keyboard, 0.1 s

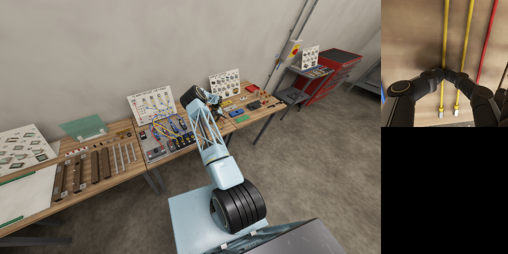R 256 950 922, 13 99 7, 87 -15 46, 0, tips 0 -12 175, 30 111 167, 0 8 178, -30 110 169. Base. Head -17 49. Camera 1835, 0 75 66, 100 0 0

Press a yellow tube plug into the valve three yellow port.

> d2 f1 s5 index 0 -3 2 ring 0 -1 1
